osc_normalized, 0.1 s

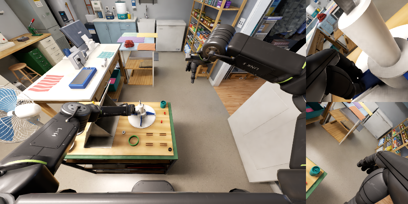R 563 -183 467, 0 0 -100, 100 0 0, 81, tips 13 -10 103, 18 89 104, 3 89 105, -11 90 102, -24 88 86. L 627 159 61, 5 -1 -100, -100 -2 -5, 1, tips 12 -31 104, 20 -44 106, 4 -45 105, -9 -36 47, -18 -36 42. Base. Head 0 49. Camera 133 -1 756, 66 0 -75, 0 -100 0

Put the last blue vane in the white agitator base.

[0.000, 0.000, 0.000, 0.000, 0.000, 0.000, -1.00, 0.000, 0.000, 0.000, 0.000, 0.000, 0.000, 0.000, 0.000, 0.000, 0.000, 0.000, 0.000, 0.000, 0.000, 0.000, 0.000, 0.000, 0.000, 0.000, 0.000, 0.000, 1.00, -0.009, 0.050, 0.019, 0.006, -0.025, 0.011, 0.000, -0.019, 0.011, 0.000, 0.000, 0.000, 0.000, 0.000, 0.000, 0.000, 0.000, 0.000, 0.000, 0.000]
